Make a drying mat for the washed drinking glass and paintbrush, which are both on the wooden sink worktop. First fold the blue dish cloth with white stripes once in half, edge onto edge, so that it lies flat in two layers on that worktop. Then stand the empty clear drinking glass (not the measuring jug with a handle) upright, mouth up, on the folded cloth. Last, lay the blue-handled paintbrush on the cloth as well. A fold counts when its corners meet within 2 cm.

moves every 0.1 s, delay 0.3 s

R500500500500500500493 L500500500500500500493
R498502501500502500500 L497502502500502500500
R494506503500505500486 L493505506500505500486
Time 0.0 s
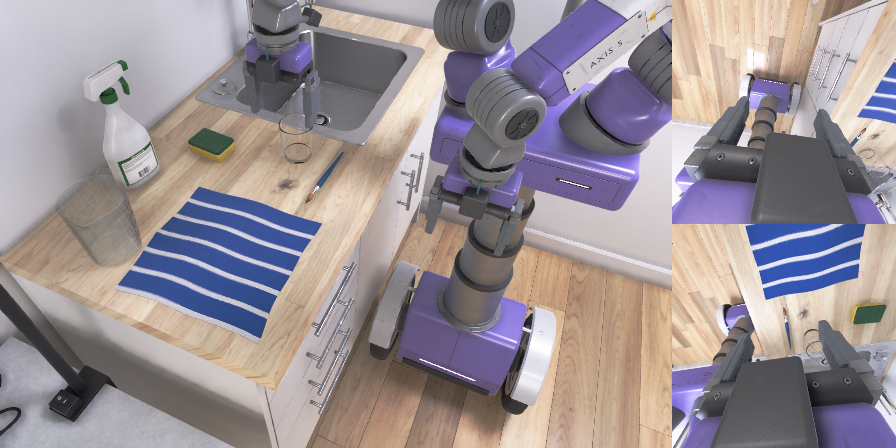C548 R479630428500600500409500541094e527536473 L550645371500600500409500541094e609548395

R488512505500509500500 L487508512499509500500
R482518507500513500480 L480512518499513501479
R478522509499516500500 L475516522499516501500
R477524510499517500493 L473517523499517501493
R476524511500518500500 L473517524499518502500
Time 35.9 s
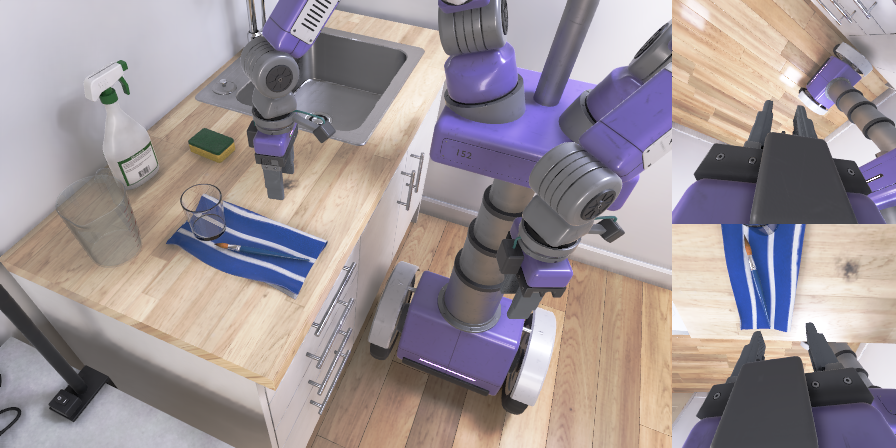C548 R477657414500600500520500598060e523546440 L565653347499600500500500600032e622556378

done
